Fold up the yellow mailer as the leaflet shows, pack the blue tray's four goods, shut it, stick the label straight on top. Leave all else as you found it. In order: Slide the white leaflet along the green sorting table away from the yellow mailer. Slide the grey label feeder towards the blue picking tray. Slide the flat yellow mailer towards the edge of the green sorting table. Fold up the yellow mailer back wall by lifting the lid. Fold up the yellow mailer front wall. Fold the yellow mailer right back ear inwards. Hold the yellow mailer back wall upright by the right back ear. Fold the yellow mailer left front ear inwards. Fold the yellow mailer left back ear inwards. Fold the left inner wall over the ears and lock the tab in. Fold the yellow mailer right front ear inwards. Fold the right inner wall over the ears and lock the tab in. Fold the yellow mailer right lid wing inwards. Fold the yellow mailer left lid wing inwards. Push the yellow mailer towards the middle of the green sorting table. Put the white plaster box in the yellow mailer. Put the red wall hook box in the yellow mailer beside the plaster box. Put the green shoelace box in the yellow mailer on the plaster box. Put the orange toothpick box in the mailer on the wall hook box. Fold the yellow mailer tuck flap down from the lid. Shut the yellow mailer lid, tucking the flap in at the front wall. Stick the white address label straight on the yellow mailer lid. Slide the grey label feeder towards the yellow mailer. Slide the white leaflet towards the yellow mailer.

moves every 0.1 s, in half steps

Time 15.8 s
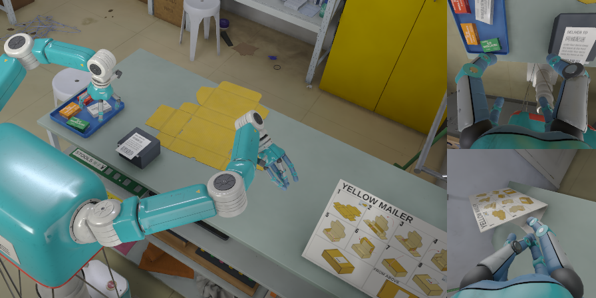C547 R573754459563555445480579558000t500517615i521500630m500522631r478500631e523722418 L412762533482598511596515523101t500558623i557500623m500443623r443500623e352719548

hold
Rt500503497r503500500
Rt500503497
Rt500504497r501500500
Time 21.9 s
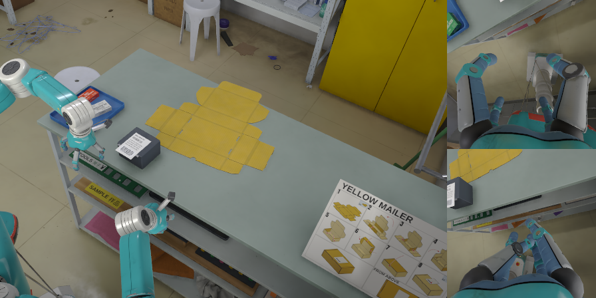C547 R478770425531574559505561421000t500520613i518500630m500523629r482500631e472740327 L410762475488598517598515484101t500558623i557500623m500443623r443500623e360719514

R499498501499500499500 B451494412
B460492423
L501500504 B471491433
R503500503 B482491445
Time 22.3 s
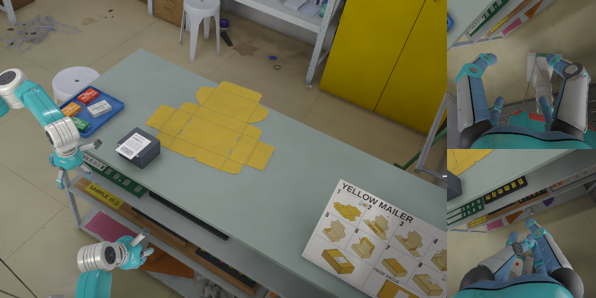C547 R467770400539574555496561421000t500520613i518500630m500523629r482500631e446740301 L406762458490598518595515472101t500558623i557500623m500443623r443500623e362719502

B493490457
R503500503 B505489467
L501500501 B517488472
B528488476
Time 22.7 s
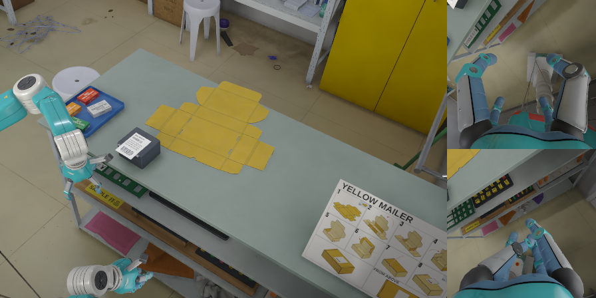C547 R471770383546574549485561422000t500520613i518500630m500523629r482500631e435740287 L418762449493598520590515459101t500558623i557500623m500443623r443500623e377719497

B538487476
L501498501 B547487467
B554486456
B559485449
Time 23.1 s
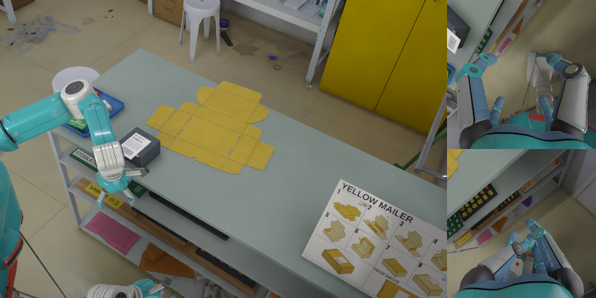C547 R489770367553574540472560425000t500520613i518500630m500523629r482500631e437740279 L447762441496598520582515445101t500558623i557500623m500443623r443500623e412719495

B562483446
B562482446
B561480448
B557479454
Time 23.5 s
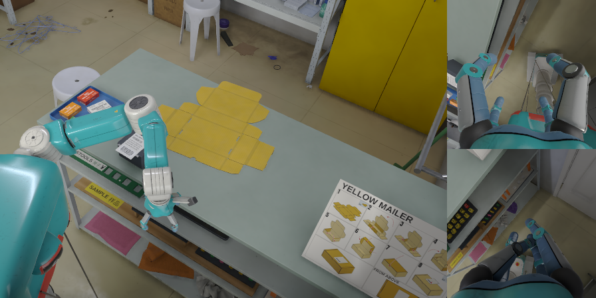C547 R506770341561574528456560433000t500520613i518500630m500523629r482500631e436740267 L482762423500598521568515428101t500558623i557500623m500443623r443500623e460719484

B551477462
B543476471
B534475483
B524473495
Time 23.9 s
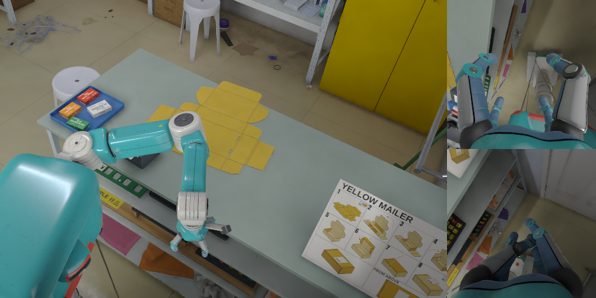C547 R516770323564575519447560440000t500520613i518500630m500523629r482500631e435740259 L504762407503598521557515419101t500558623i557500623m500443623r443500623e493719469

B512472509
R496494501 B503471521
R496494504 L494494506 B501472526
L497498503 B503473523
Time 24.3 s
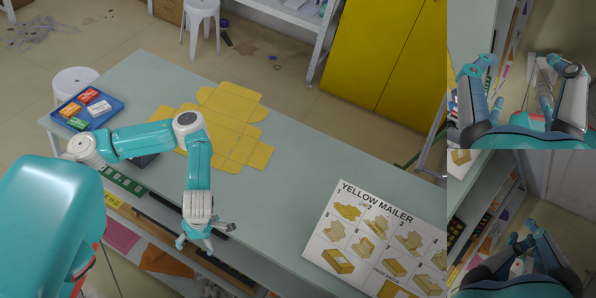C547 R520770325564574520449561439000t500520613i518500630m500523629r482500631e441740259 L506762410503598520559515420101t500558623i557500623m500443623r443500623e496719470

B506473534
R501500501 B508474551
L497496506 B511475567
R499496504500498500500 B513477577
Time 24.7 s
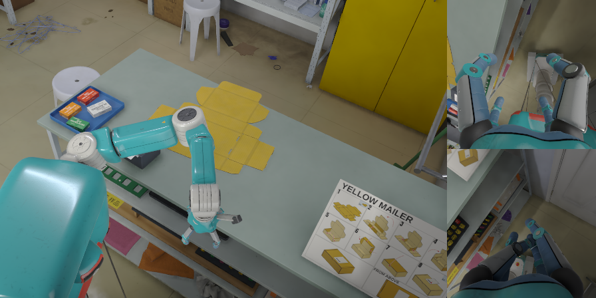C547 R530770334562574525454561435000t500520613i518500630m500523629r482500631e454740260 L509762416502598521565515425101t500558623i557500623m500443623r443500623e496719474

L501498501500498500500 B516479584
R503500503 B518481593
B520484598
L499498501 B522488601
